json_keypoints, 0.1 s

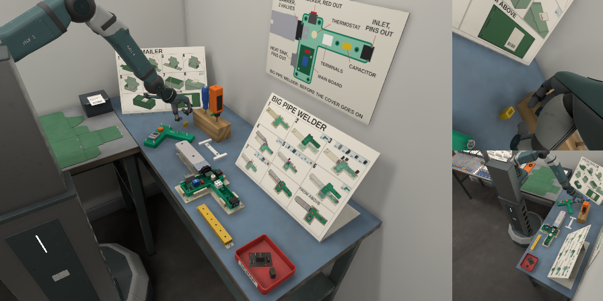R 145 -627 852, -17 -11 -98, 36 -93 5, 16, tips 17 25 107, 17 68 108, 6 44 74. Base. Camera -879 -170 1520, 66 -44 -61, -54 -84 1
{"arm": {"points": [165.2, -613.2, 969.3, 138.2, -610.0, 851.0, 151.4, -643.8, 852.7], "thumb": [16.7, 24.7, 106.9], "index": [17.0, 68.5, 108.0], "middle": [6.5, 43.8, 73.9]}, "base": [0.0, 0.0, 0.000]}

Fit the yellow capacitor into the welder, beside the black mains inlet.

{"arm": {"points": [171.1, -616.8, 969.0, 143.4, -614.6, 850.8, 157.0, -648.5, 852.6], "thumb": [16.6, 24.5, 106.9], "middle": [6.5, 43.9, 73.6]}, "base": [0.2, 0.0, 0.000]}
